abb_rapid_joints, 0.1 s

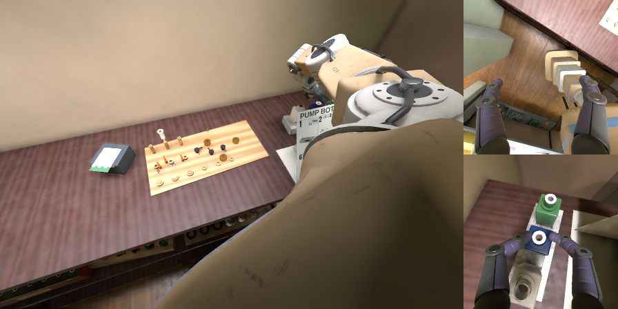R joints 73 62 -123 30 -56 -8 -89, 222 -850 949, -24 -63 -74, -94 34 2, 28, tips 0 -23 146, 0 22 146. L joints 154 29 -133 97 -83 51 -130, 355 311 1280, 0 0 -100, 0 -100 0, 126, tips 0 75 146, 0 -74 147. Torso joints 609. Base. Head -48 53. Camera 65 -57 1470, 40 -44 -80, -74 -67 0
T_ROB_R: MoveAbsJ [73.3,62.1,-123.1,29.7,-55.5,-7.7,-88.9], vmax, fine, tool0;
T_ROB_R: g_MoveTo 28.4;
T_ROB_R: Set_thumb [0.0,-23.2,145.6];
T_ROB_R: Set_index [0.0,21.8,146.0];
T_ROB_L: MoveAbsJ [154.2,29.1,-132.6,96.9,-83.4,51.5,-130.5], vmax, fine, tool0;
T_ROB_L: g_MoveTo 126.1;
T_ROB_L: Set_thumb [0.0,74.5,146.0];
T_ROB_L: Set_index [0.0,-74.0,146.6];
Set_torso [608.9];
Set_base [0.0,0.0,0.0];
Set_head [-48.1,53.3];

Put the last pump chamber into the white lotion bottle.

T_ROB_R: g_MoveTo 29.4;
T_ROB_R: Set_thumb [0.0,-23.8,145.5];
T_ROB_R: Set_index [0.0,22.9,146.0];
